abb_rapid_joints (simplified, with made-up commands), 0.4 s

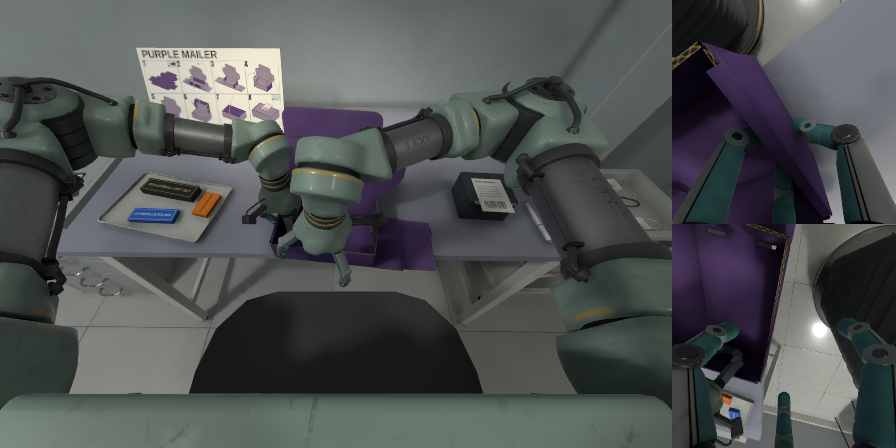R joints 93 11 -90 127 -132 107 106, 350 30 867, 15 9 -98, -91 40 -11, 124, tips 0 -64 147, 63 37 147, -63 36 147. L joints 97 28 -115 103 -112 80 136, 482 126 775, 0 0 -100, 9 100 0, 5, tips 0 19 146, 5 -3 142, -5 -3 142. Torso joints 263. Base. Head 0 53. Camera 100 1 1290, 60 0 -80, 0 -100 0
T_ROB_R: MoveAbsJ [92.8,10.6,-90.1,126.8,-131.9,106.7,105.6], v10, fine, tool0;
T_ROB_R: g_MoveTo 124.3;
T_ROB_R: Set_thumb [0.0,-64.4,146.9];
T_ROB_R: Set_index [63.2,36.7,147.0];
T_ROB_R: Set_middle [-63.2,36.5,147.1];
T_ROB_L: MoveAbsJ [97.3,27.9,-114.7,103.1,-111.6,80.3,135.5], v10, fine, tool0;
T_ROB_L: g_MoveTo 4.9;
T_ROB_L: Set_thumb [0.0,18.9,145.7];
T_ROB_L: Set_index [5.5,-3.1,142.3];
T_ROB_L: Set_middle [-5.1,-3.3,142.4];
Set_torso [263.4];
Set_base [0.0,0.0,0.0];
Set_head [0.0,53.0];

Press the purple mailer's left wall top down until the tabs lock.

T_ROB_R: MoveAbsJ [96.3,-8.3,-96.3,111.3,-133.8,105.0,95.3], v300, fine, tool0;
T_ROB_R: g_MoveTo 115.0;
T_ROB_R: Set_thumb [0.0,-65.3,146.9];
T_ROB_R: Set_index [56.6,32.7,147.0];
T_ROB_R: Set_middle [-56.5,32.5,147.1];
T_ROB_L: g_MoveTo 0.0;
T_ROB_L: Set_thumb [0.0,3.6,138.3];
T_ROB_L: Set_index [-7.6,4.7,133.1];
T_ROB_L: Set_middle [7.9,4.6,133.4];
